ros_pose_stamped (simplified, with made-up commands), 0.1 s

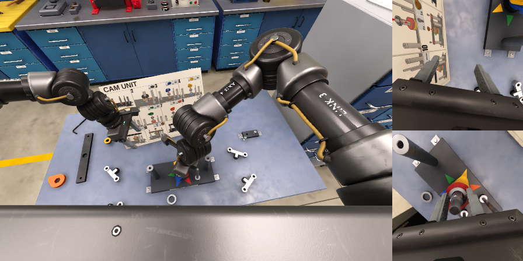R 321 62 953, 9 27 -96, 94 -34 0, 37. L 439 256 966, 1 -28 -96, -100 -2 0, 74. Base. Head 0 57. Camera 120 0 1522, 54 0 -84, 0 -100 0
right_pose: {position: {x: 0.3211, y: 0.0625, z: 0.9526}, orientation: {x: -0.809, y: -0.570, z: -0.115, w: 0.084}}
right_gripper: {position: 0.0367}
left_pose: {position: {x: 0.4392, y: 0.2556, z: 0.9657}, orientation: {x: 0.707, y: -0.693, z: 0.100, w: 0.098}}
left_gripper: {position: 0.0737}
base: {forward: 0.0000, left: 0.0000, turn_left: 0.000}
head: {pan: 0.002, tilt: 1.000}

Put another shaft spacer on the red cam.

right_pose: {position: {x: 0.3213, y: 0.0628, z: 0.9515}, orientation: {x: -0.809, y: -0.571, z: -0.112, w: 0.080}}
right_gripper: {position: 0.0497}
left_pose: {position: {x: 0.4394, y: 0.2557, z: 0.9656}, orientation: {x: 0.707, y: -0.693, z: 0.100, w: 0.098}}
base: {forward: 0.0002, left: 0.0000, turn_left: 0.000}
head: {pan: 0.003, tilt: 1.000}
